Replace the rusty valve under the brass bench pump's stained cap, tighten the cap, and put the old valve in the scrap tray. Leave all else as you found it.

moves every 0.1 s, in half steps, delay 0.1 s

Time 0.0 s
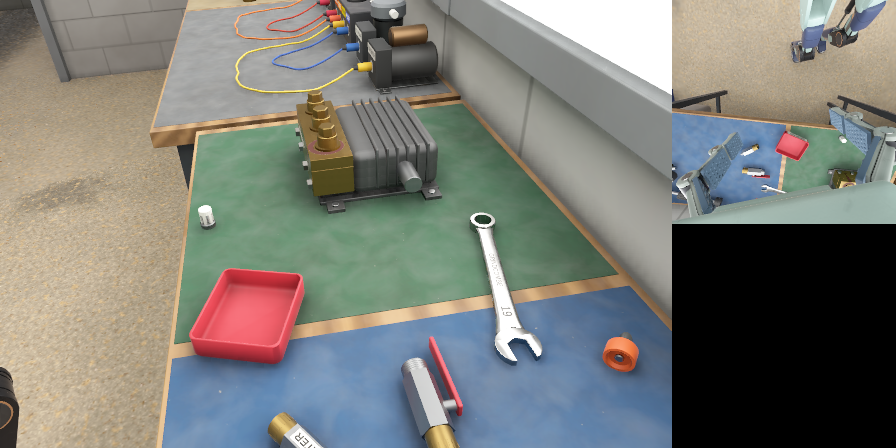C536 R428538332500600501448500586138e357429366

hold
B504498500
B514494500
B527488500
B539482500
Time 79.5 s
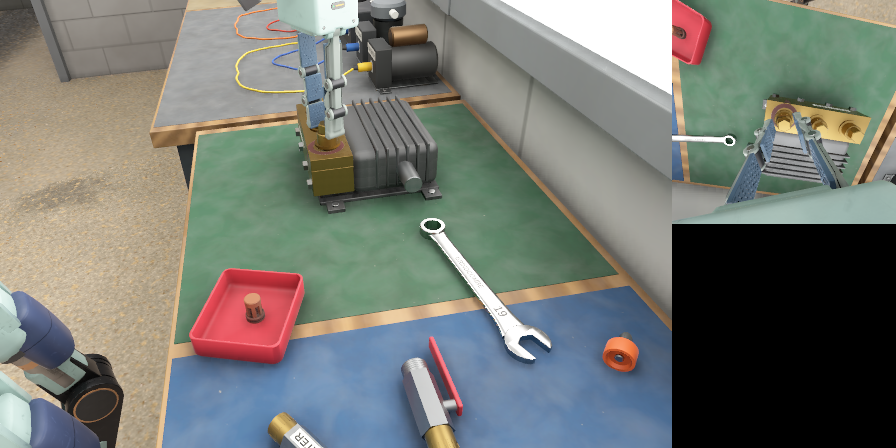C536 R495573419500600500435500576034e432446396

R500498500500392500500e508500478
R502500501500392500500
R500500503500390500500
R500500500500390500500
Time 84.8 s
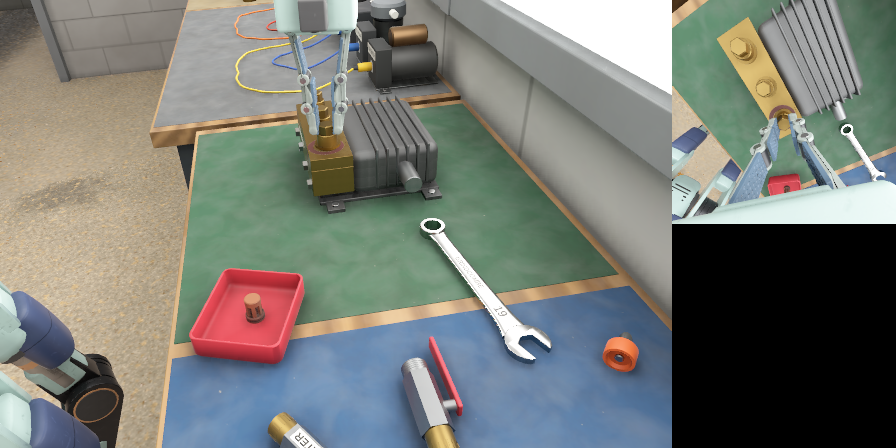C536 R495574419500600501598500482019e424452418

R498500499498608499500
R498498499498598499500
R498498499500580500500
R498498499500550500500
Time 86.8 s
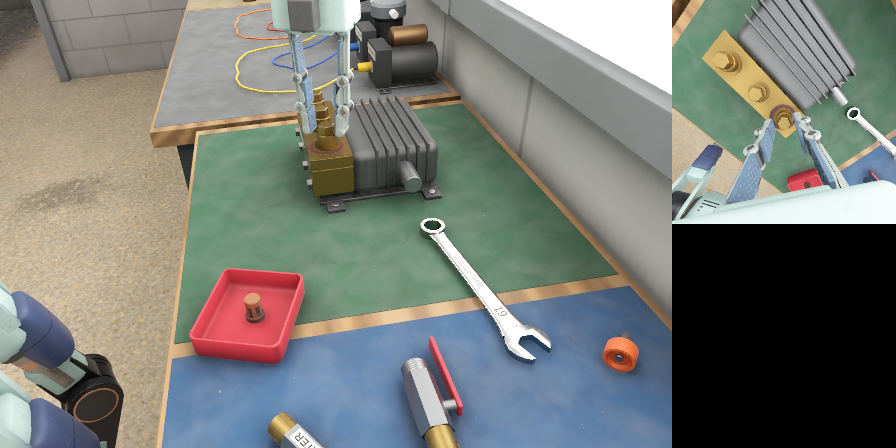C536 R495574419500600500598500478034e424452418

R500498500502392501500
R500500500500392500500
R500500500500390500500
R500500500502392501500
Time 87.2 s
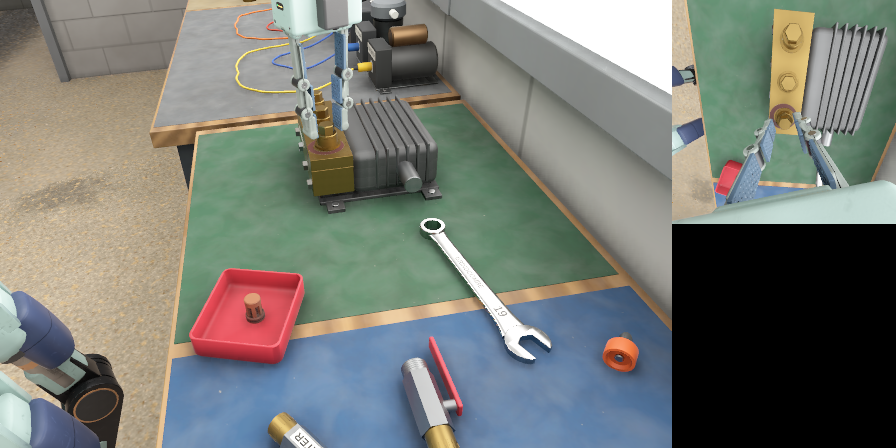C536 R495574419500600500581500558034e427449410

R500500500502392501500
R500500500500392500500
R500500500500390500500
R500500500499392502500
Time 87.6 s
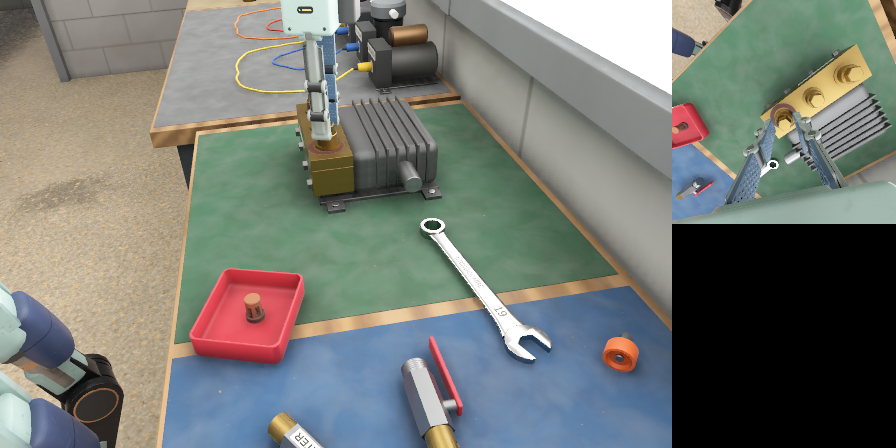C536 R495574419500600500512500599034e430447403

R501500498500390500500
R500500500500392500500
R500500500500392500500
R502500501500390500500
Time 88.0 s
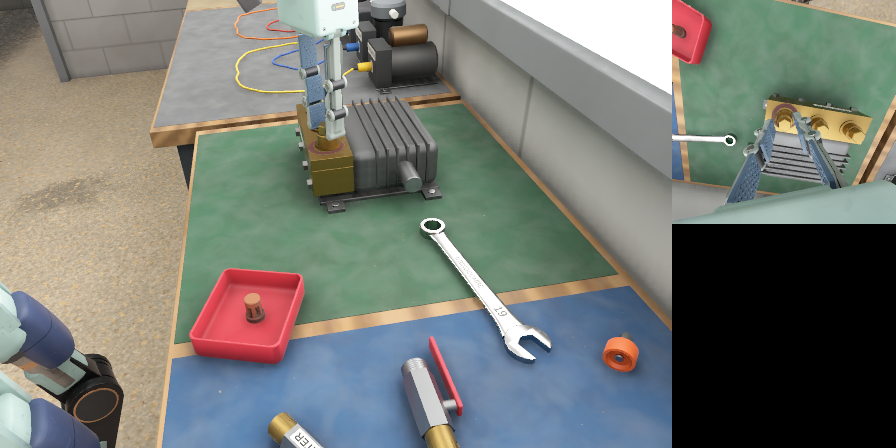C536 R495574419500600500435500576034e432446396

R500500500500390503500
R500500500499392502500
R500500500500394500500
R499500502502390501500
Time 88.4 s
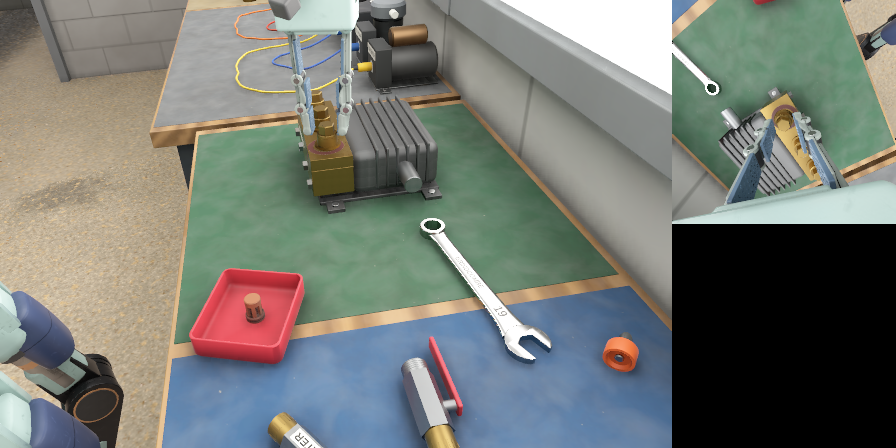C536 R495574419500600500400500503034e435447389

R500500500502392501500
R501500498500392500500e509504476
R500500500500390500500
R499500502500390500500
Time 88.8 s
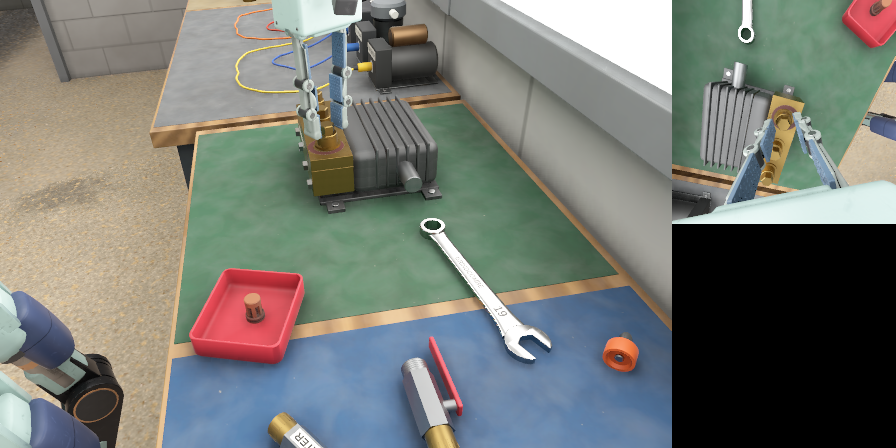C536 R495574419500600500430500428034e438448383

R500500500500390500500
R500502500500394500500
R500502500500412500500
R500500500502436501500
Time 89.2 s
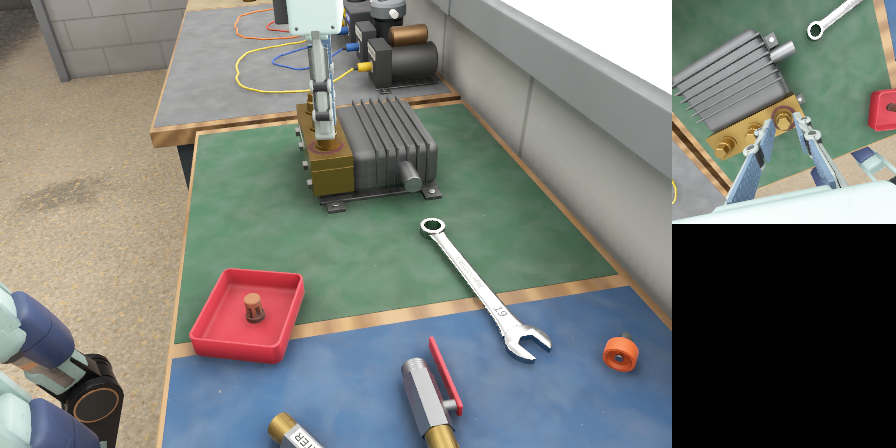C536 R495574419500600500506500400034e440450376

R500500500502466501500
R500500500500488500500
hold
hold
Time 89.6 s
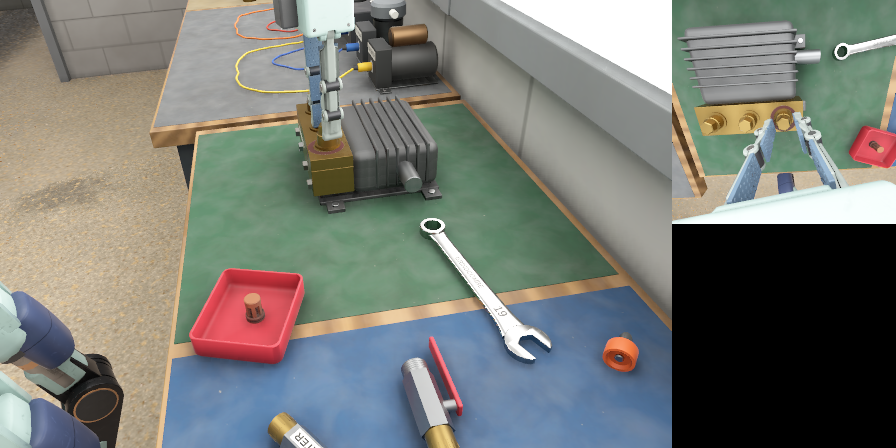C536 R495574419500600500536500407034e442451373

R500500500500502500466
hold
hold
hold
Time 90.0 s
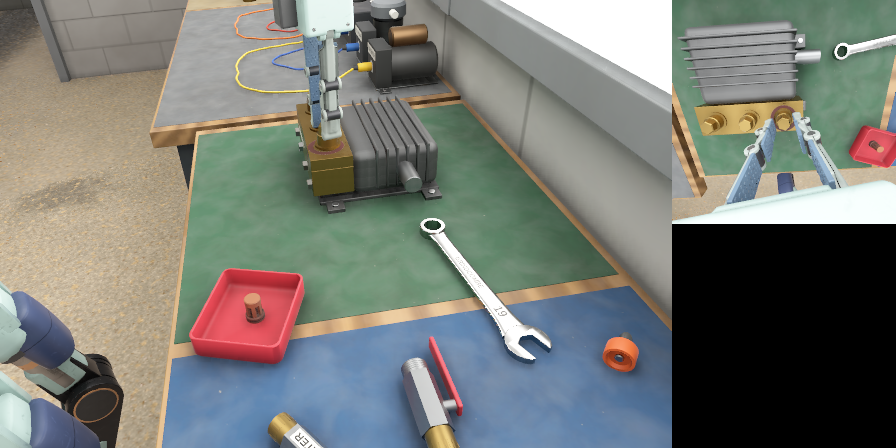C536 R495574419500600500536500407028e442451373

hold
hold
hold
hold
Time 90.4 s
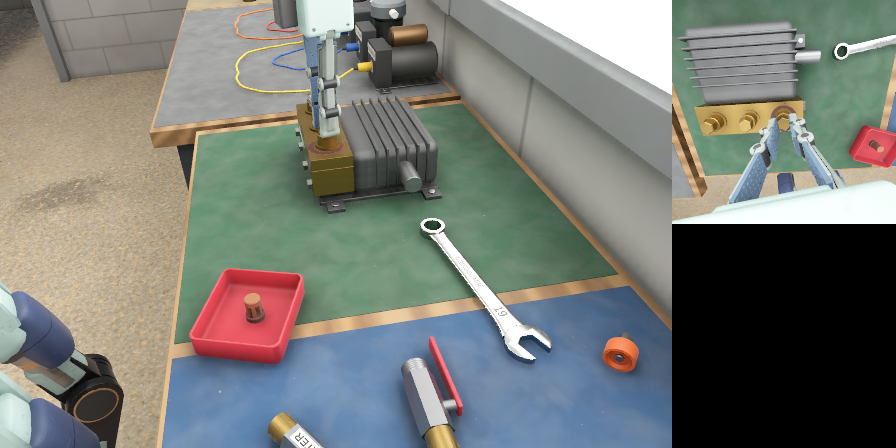C536 R495574419500600500536500407019e442451373

R500500500500504500500
R500500500500526500500
R500500500500552500500
R500500500500578500500
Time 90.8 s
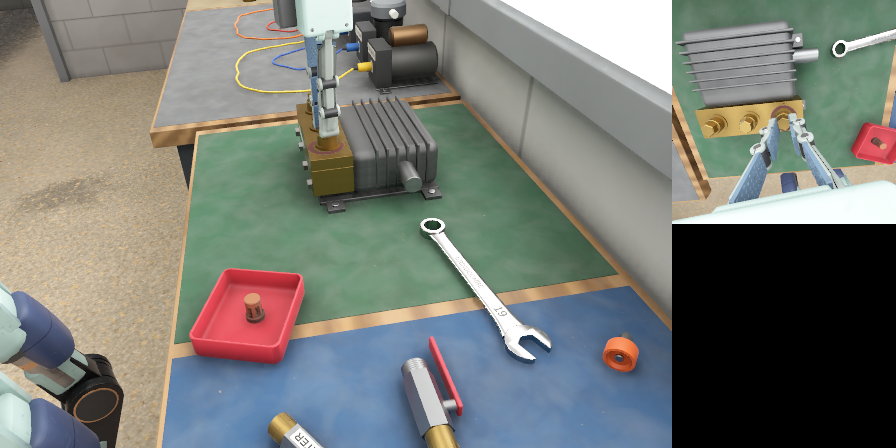C536 R495574419500600500528500404019e441450374

R500500500500598500500
R500500500500606500500
R501500498500610500500
R500500497500608500500
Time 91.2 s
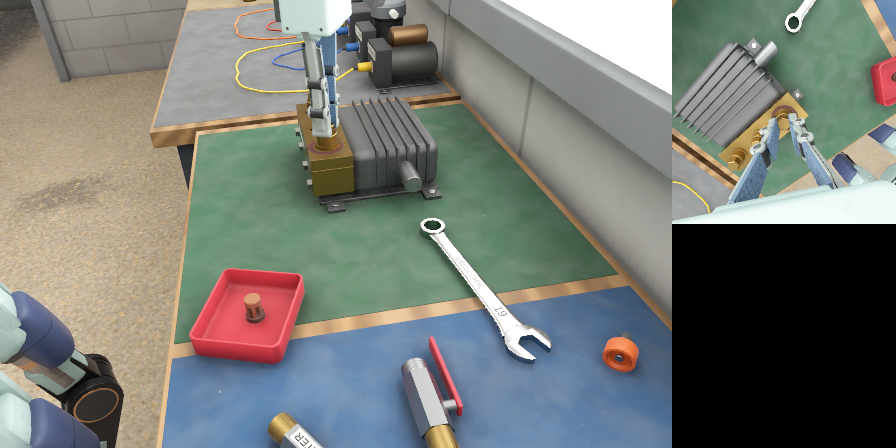C536 R495574419500600500460500408019e439448380

R500500497498610499500
R500500497498610499500
R500500497498610499500
R500500497498608499500
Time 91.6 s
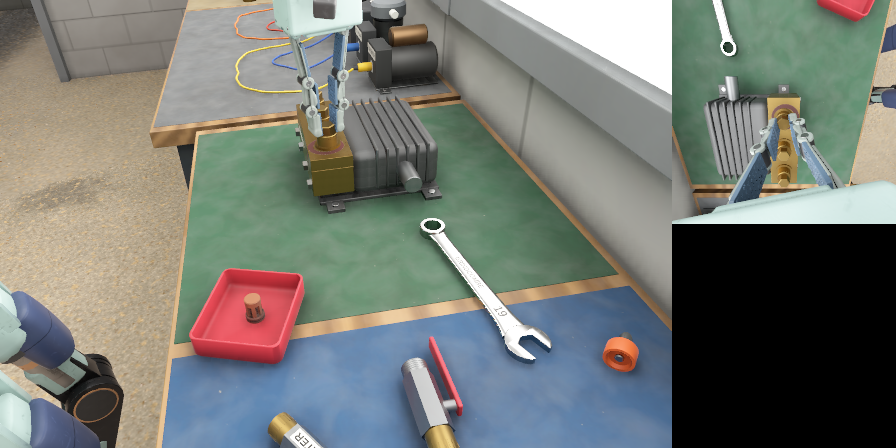C536 R495574419500600501405500468019e436447387

R500500497498608499500
R498500496498608499500
R498500496500610500500
R497500497499610502500
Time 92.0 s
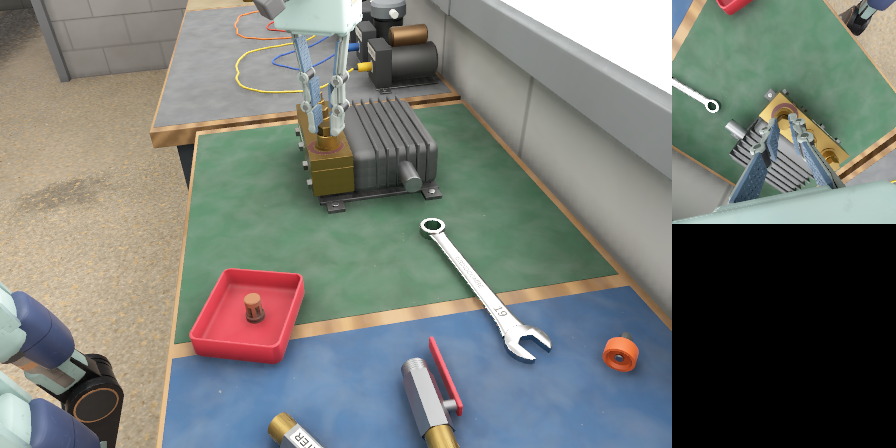C536 R495574419500600501412500548019e433447393

R497500497497608500500
R497500497497608500500
R497500497499608502500
R497500497500610500500
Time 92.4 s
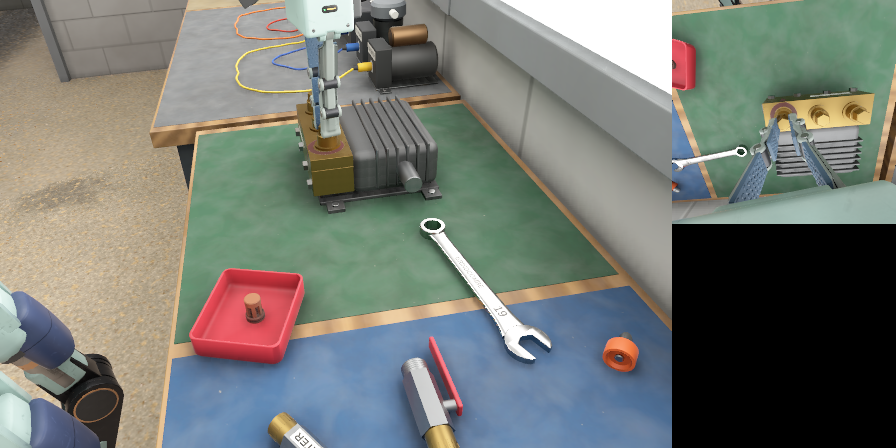C536 R495574419500600500477500597019e431447400

R497500497499610502500
R497500497499610502500
R496500499500610500500
R496500499500610500500
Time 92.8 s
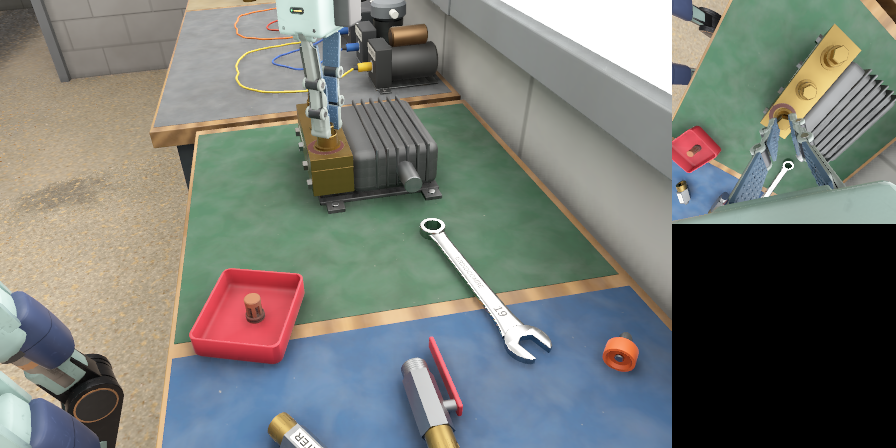C536 R495574419500600501556500583019e428448407

R497500500499608502500
R497500500499608502500
R497500500498608499500
R497500500498610499500
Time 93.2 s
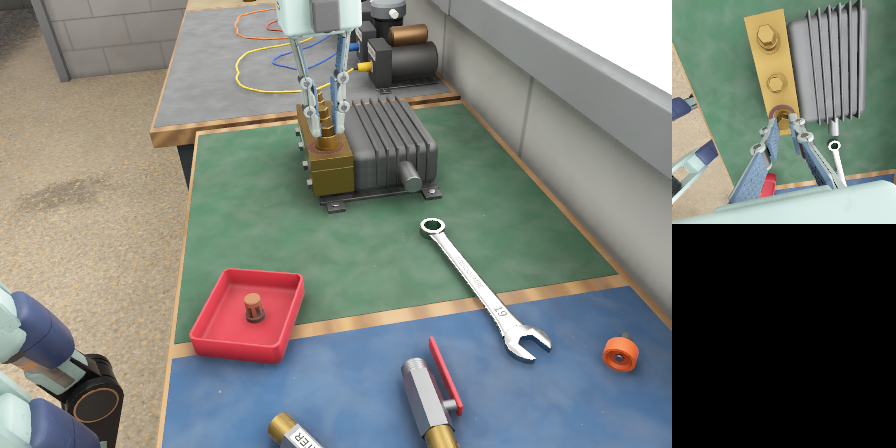C536 R495574419500600501599500514019e426450414

R498500499500610500500e486520543
R498500499500608500500
R498500499498606499500
R498500499498590499500
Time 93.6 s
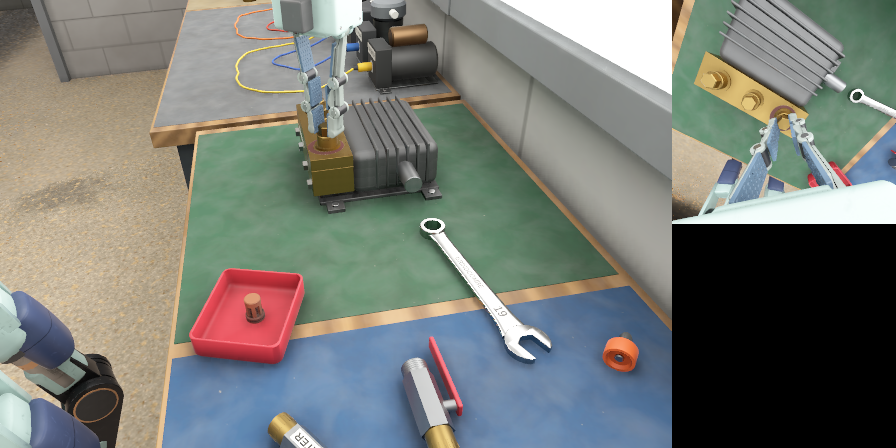C536 R495574419500600501577500436019e423454423

R498500499500566500500
R498500499499536502500
hold
hold
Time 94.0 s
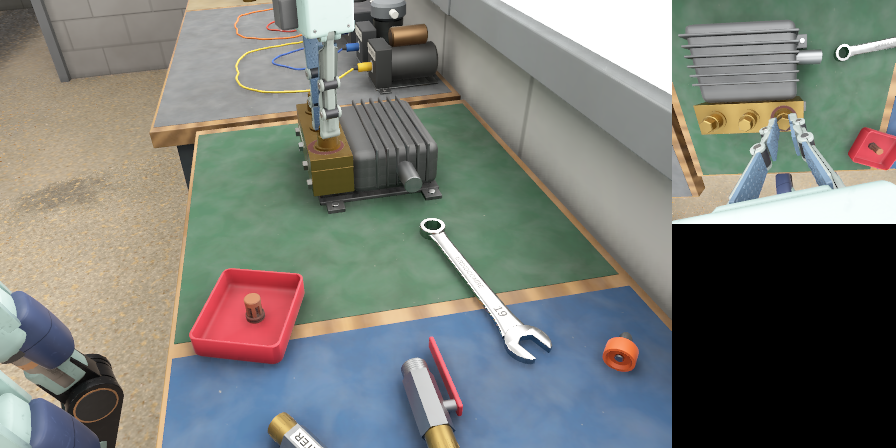C536 R495574419500600501536501407019e421457427

R498498499500498500515
hold
hold
hold
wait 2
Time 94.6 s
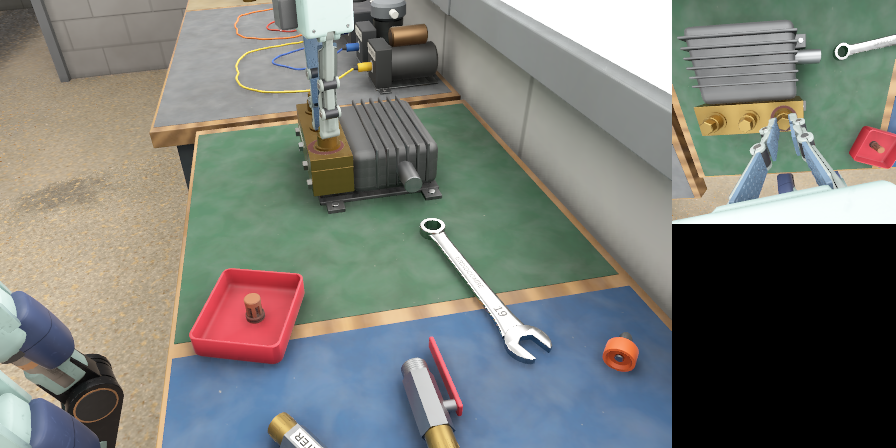C536 R495574419500600501536501407019e421457427

R500500500
hold
R500502500500496500500
R500500500500478500500
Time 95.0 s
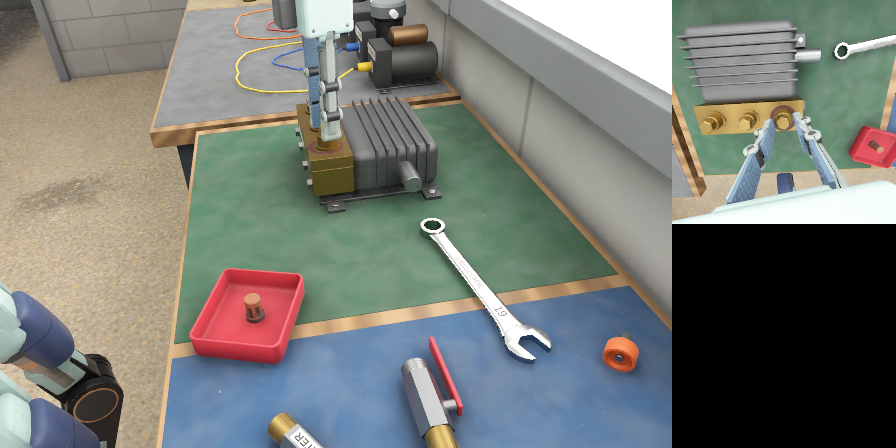C536 R495574419500600501536501407034e421457427

R500500500500452500500
R501500498500426500500
R500500500500408500500
R502500501500400500500
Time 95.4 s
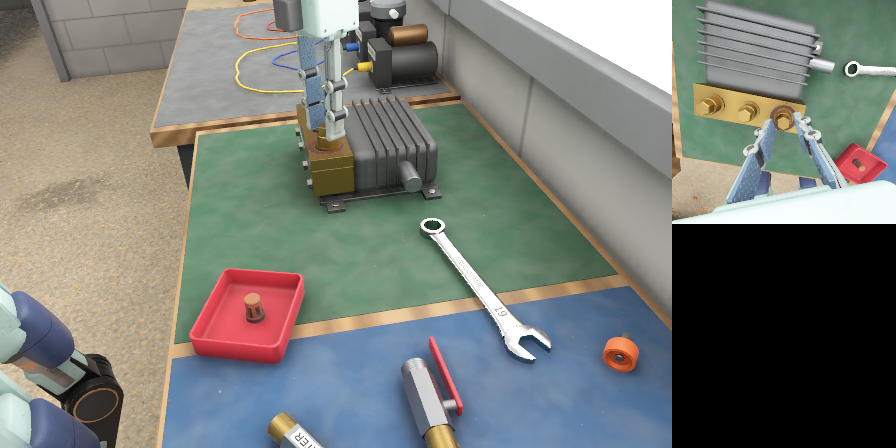C536 R495574419500600500565500424034e423455424

R502498501500398500500
R500498500499398502500
R500500500500398500500
R500500500500398500500
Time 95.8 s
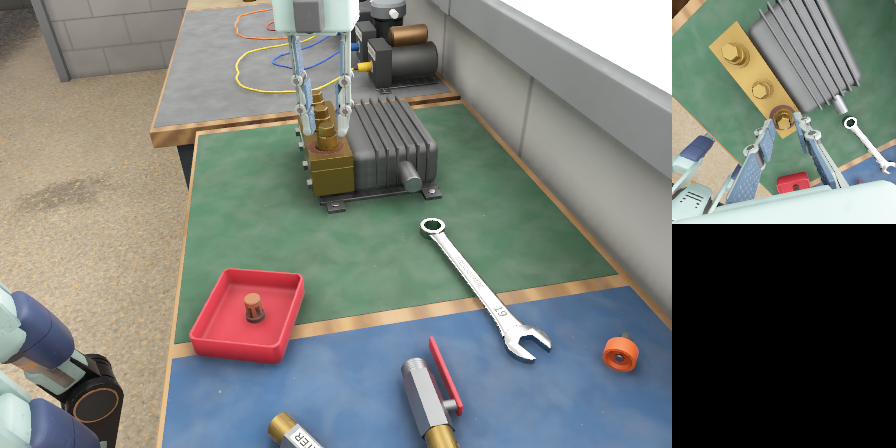C536 R495574419500600500600500491034e425451417

R500500500500398500500
R500500500500398503500
R500500500500398503500
R500500500500400500500
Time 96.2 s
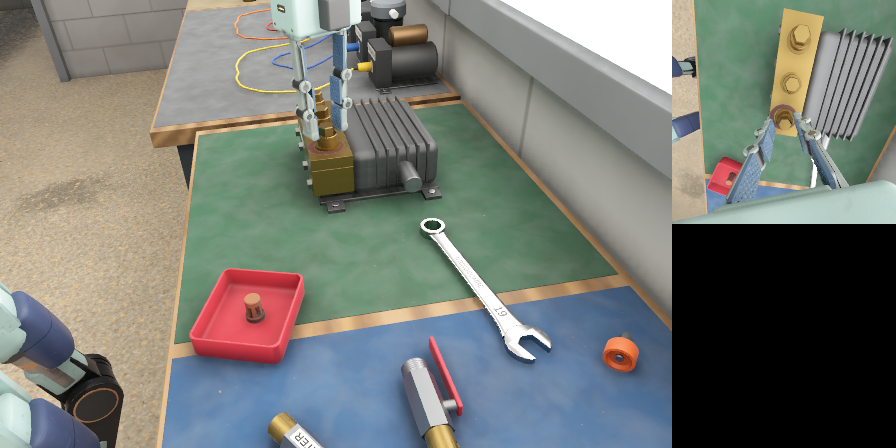C536 R495574419500600500577500564034e428449410

R500500500500398500500
R500500500502398501500
R500500500502402501500
R500500500500420500500
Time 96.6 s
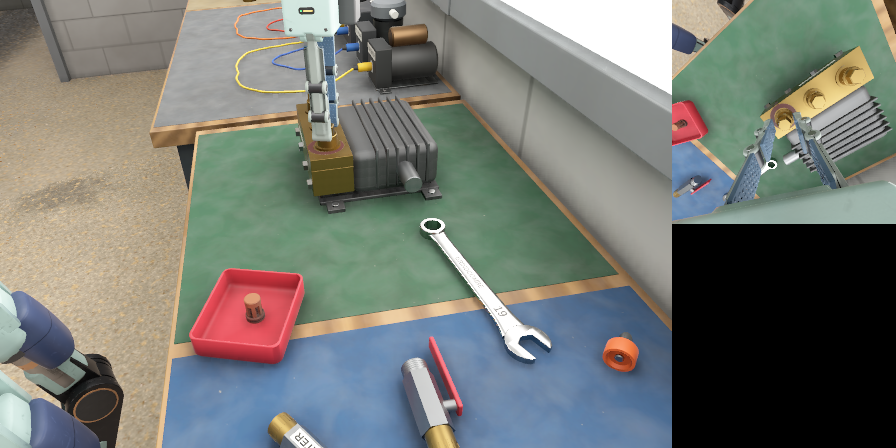C536 R495574419500600500510500599034e430447403

R500500500500440500500
R500500500500466500500
hold
hold
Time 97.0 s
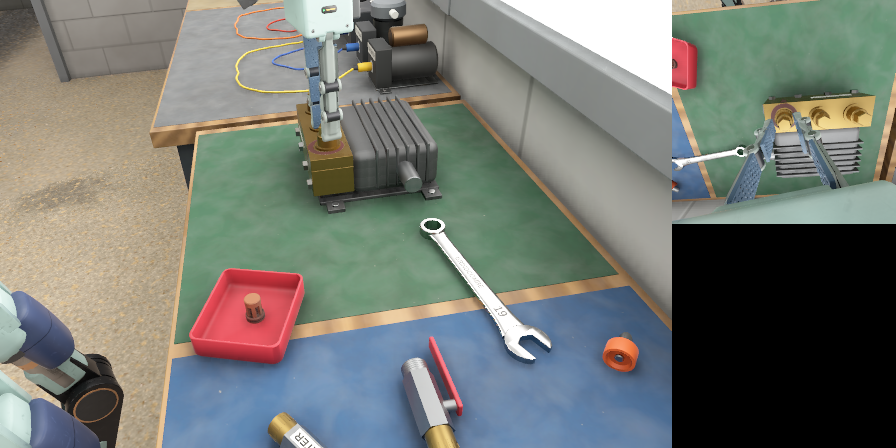C536 R495574419500600500464500593034e431447399

R500500500500502500466
hold
hold
hold
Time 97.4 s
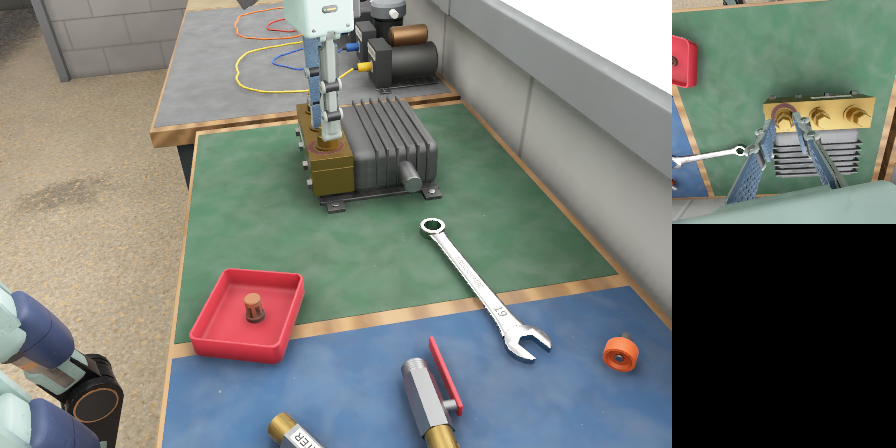C536 R495574419500600500464500593028e431447399

hold
hold
hold
hold
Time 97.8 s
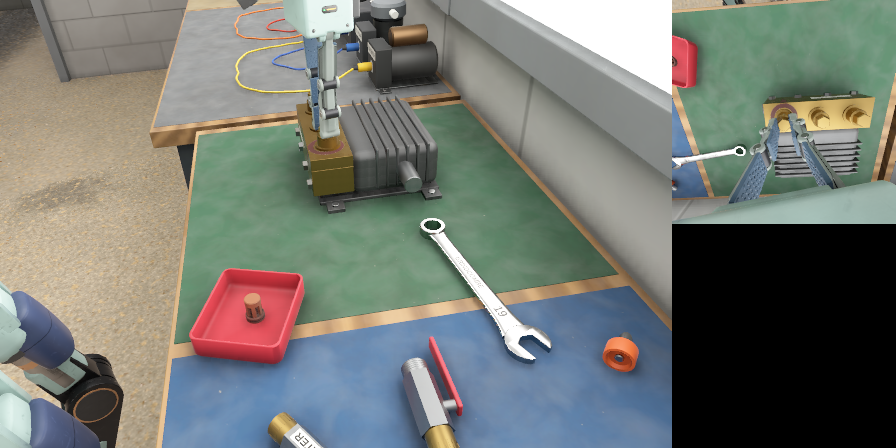C536 R495574419500600500464500593019e431447399

R500500500500504500500
R500500500500526500500
R500500500500552500500
R500500500500578500500
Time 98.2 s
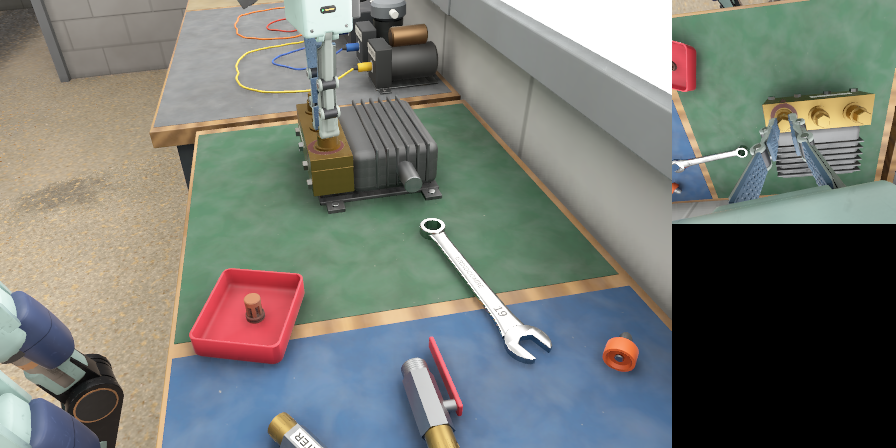C536 R495574419500600500472500596019e431447400

R500500497500598500500
R500500497500608500500
R500500497500610500500
R500500497500608500500
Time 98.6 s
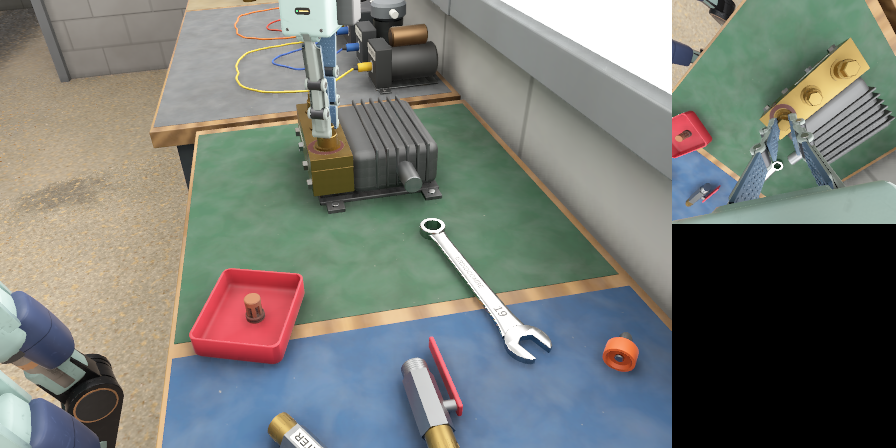C536 R495574419500600500540500592019e429448405

R500500497498610499500
R500500497498610499500
R498500496498610499500e484514541
R498500496498610499500
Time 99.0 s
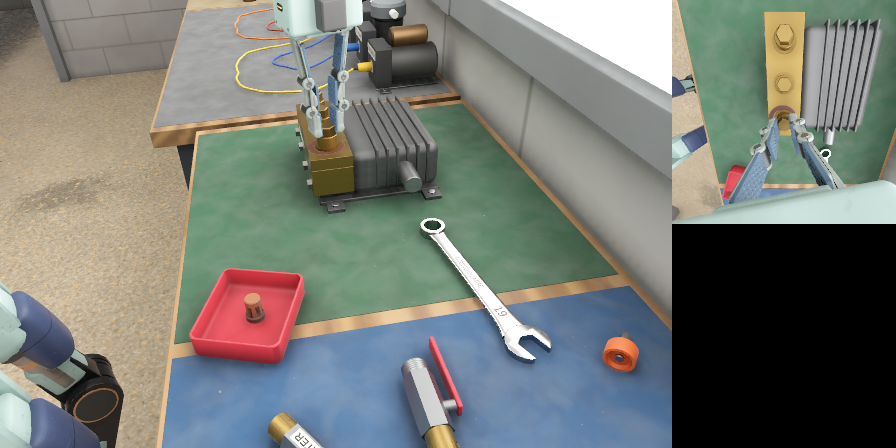C536 R495574419500600501595500532019e427450412

R498500496498606499500
R498500496498590499500
R498500496498564499500
R497500497498536499500
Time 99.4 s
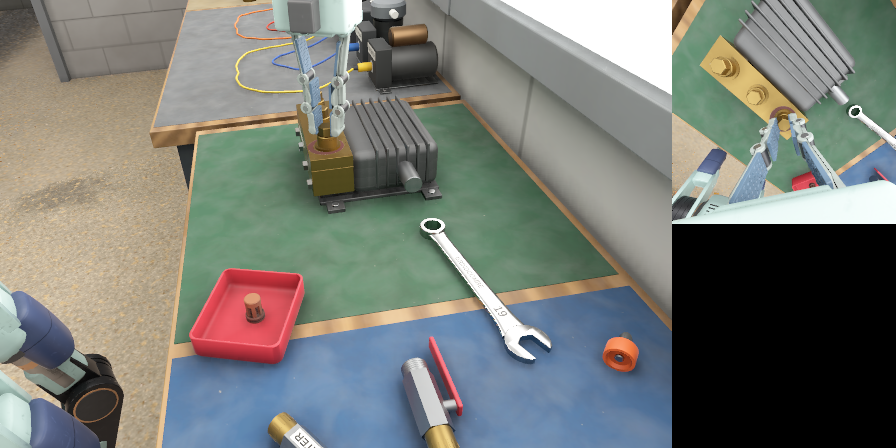C536 R495574419500600501590500457019e424453420

hold
hold
R497500497499526502500
R497500497499552502500
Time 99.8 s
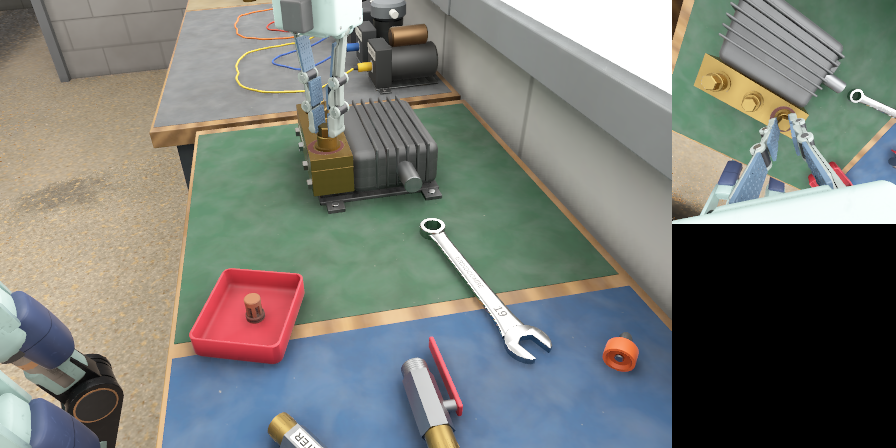C536 R495574419500600501583500444019e423454422

R497500497499560502500
R497500497500558500500
R497500497500540500500
hold
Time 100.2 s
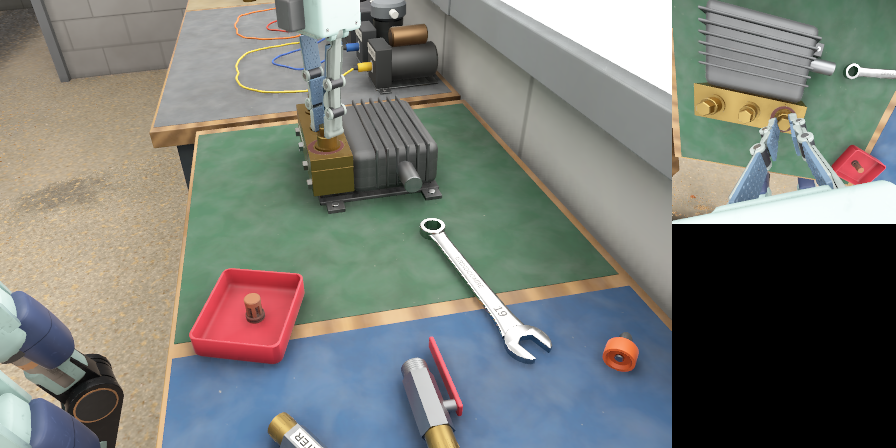C536 R495574419500600500556500417020e422456425

hold
R498500499499504502514
hold
hold
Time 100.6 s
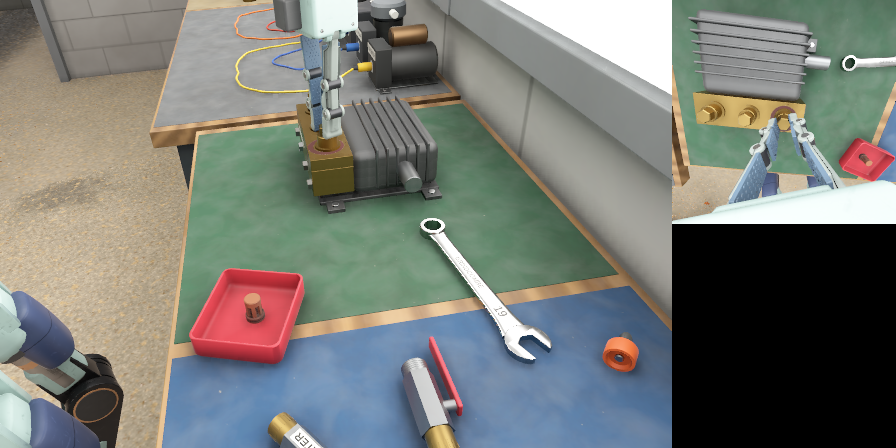C536 R495574419500600500551500414020e422456426

hold
R500498500
R500484500
R500470500
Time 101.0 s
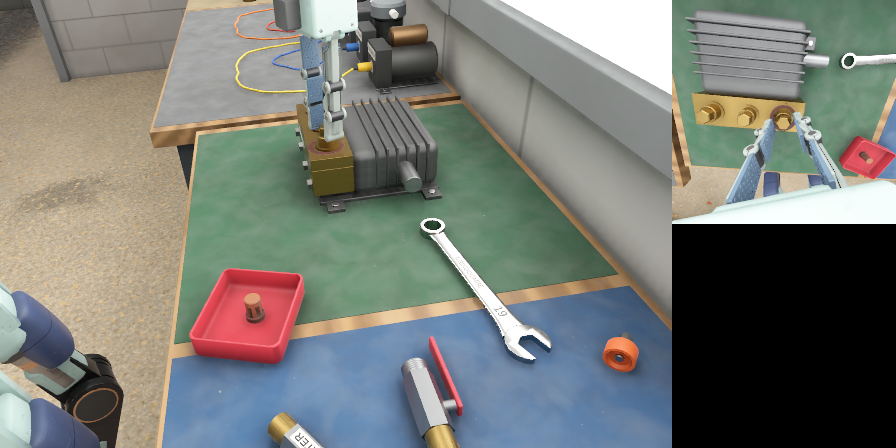C536 R495574419500600500549500413034e422456426

R505470494500496500500
R513480485500488500511
R525494469500478500500
R534504456500468500500
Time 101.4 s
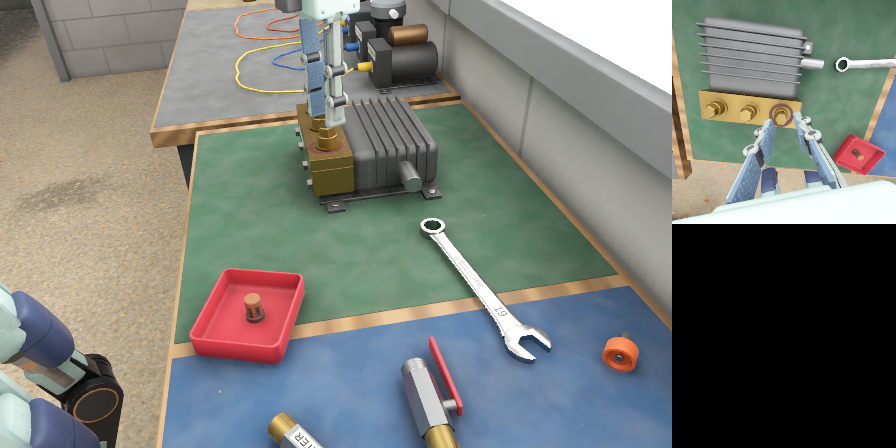C536 R496569417500600500553500415037e421454424

R541512448500464500500
R542516449500464500500
R541518451500464500500
R539518449500464500500
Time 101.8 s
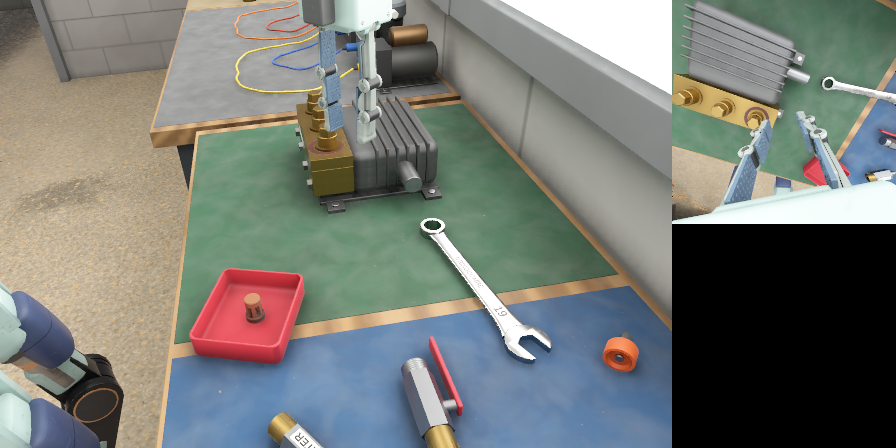C536 R504571407500600500573500432045e430456418

R541520448501464498500
R539520449501464498500
R541520451500464500500
R541522451500464500500
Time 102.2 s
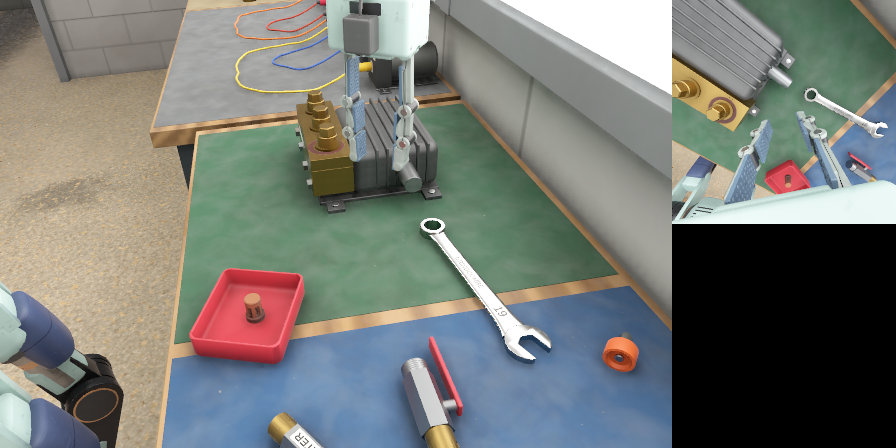C536 R513575395500600500589500454045e440460410

R538524451500464500500
R538524451500464500500
R538524451500464497500
R540524452501464498500
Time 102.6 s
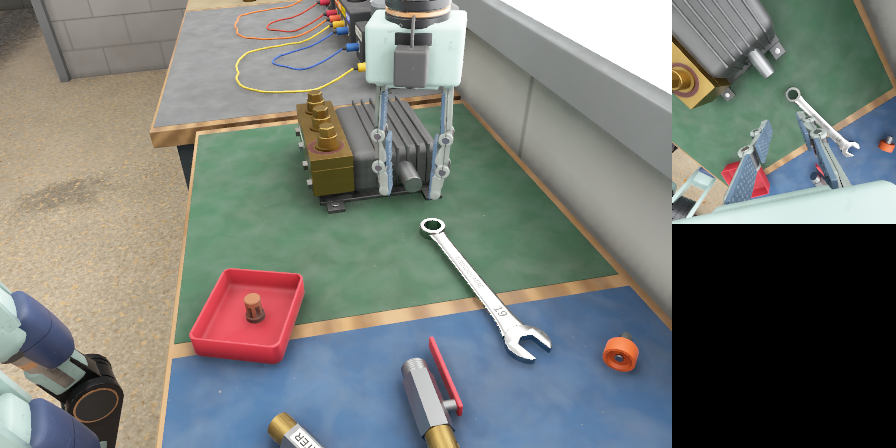C536 R522580384499600500598501481045e449466402

R540524452500464500500
R538528451500464500500
R535532454501464498500
R534532456500466497500
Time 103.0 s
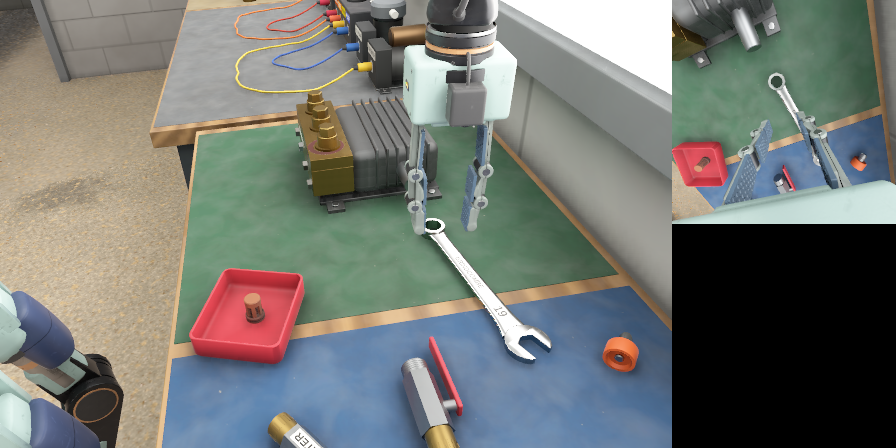C536 R530586374499600500600501509045e457474393

R527528468500474497500
R518524481500480500500
R509516489500488500500
hold
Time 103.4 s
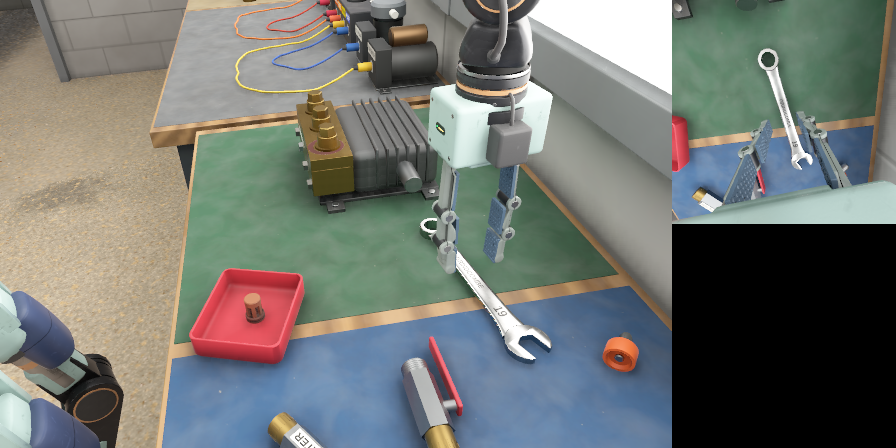C536 R536592366499600500596501530045e462481386

hold
hold
hold
hold
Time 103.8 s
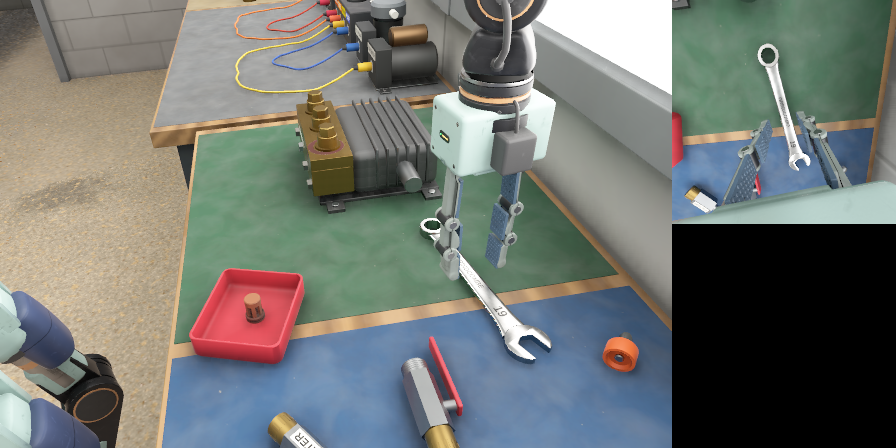C536 R536593366500600500595500531045e462482385

R501512498
R503524500
R504528501
R503524500
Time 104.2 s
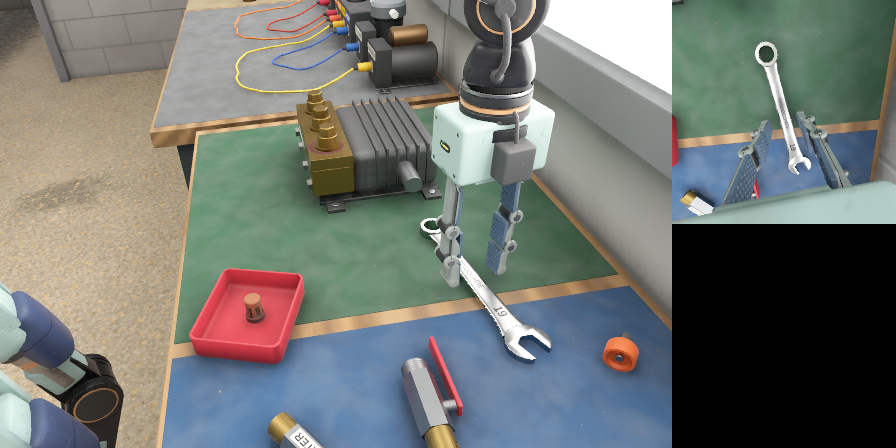C536 R537596366500600500595500531045e463483385

R501516498
R501508498
R500502500
hold
